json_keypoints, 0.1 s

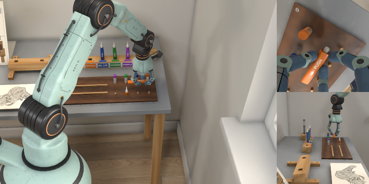R 492 -124 856, 5 -1 -100, -89 -45 -4, 21, tips 0 -20 146, 15 10 145, -15 10 146. Base. Camera -658 -606 2015, 65 29 -70, 41 -91 1
{"arm": {"points": [486.1, -123.2, 975.9, 510.8, -115.1, 856.9, 473.9, -133.7, 855.2], "thumb": [0.0, -19.7, 146.4], "index": [15.3, 9.9, 145.3], "middle": [-15.2, 9.7, 145.7]}, "base": [0.0, 0.0, 0.000]}

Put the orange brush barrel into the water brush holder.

{"arm": {"points": [466.8, -111.4, 1014.3, 503.1, -112.4, 899.2, 481.5, -127.2, 895.5], "thumb": [0.0, -15.3, 144.8], "index": [15.3, 5.9, 144.3], "middle": [-15.2, 5.8, 144.7]}}
